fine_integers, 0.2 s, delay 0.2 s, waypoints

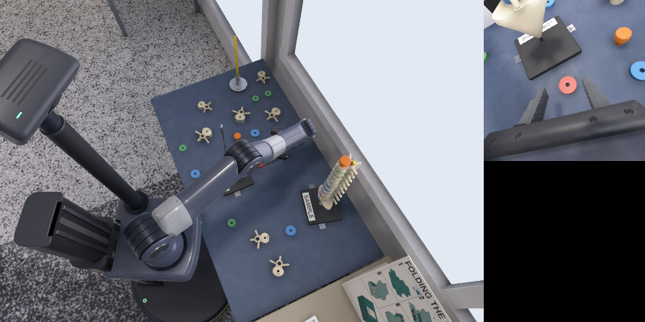R 417 405 74, -66 -14 -74, -20 98 0, 60. Base. Camera 371 -187 1287, -4 42 -91, 100 3 -3
41667,40464,7442,2427,-23965,968,5965,0,0,0

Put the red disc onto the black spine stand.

41476,40409,7136,2388,-23995,907,5965,32,-43,-5
